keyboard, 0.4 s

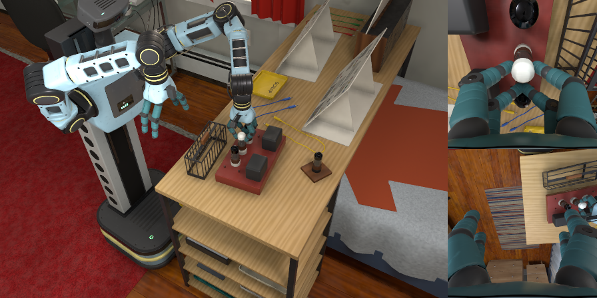R -211 772 854, 0 100 0, 58 0 81, 112, tips 19 -66 131, 19 66 131, -19 66 131, -19 -66 131. L 3 1048 1051, 0 100 0, -91 0 42, 20, tips 19 19 129, 19 -18 131, -19 -4 130, -19 5 130. Base. Camera 1969, -5 73 68, 100 6 0

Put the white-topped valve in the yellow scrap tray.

L> r4 x15
